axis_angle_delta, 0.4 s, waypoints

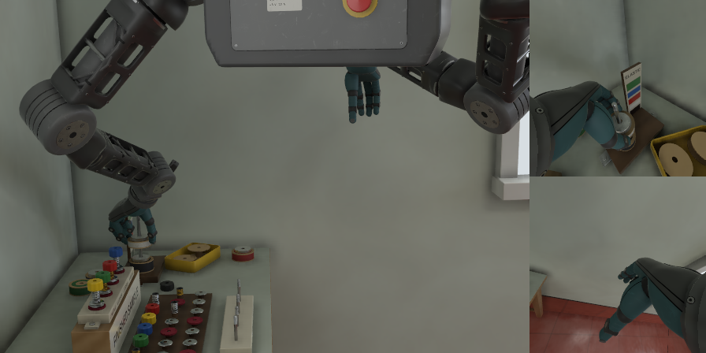R 525 74 367, 0 0 -100, 100 0 0, 96, tips 15 -12 123, 21 106 124, 4 106 125, -13 107 122. L 368 557 94, 38 -2 -92, -3 -100 1, 49, tips 16 -12 125, 24 -76 125, 6 -76 125, -10 -42 56. Base. Camera -1081 -275 591, 92 33 -21, 33 -94 -3

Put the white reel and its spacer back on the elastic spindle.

right position: 0.0 0.0 0.0
left position: 0.0 -0.2 -3.1; gripper: 3.4; thumb: 0.0 -0.3 0.0; index: 0.0 0.1 0.0; middle: 0.0 0.2 0.0; ring: 0.0 -0.1 0.0
base: 0.0 0.0 0.0
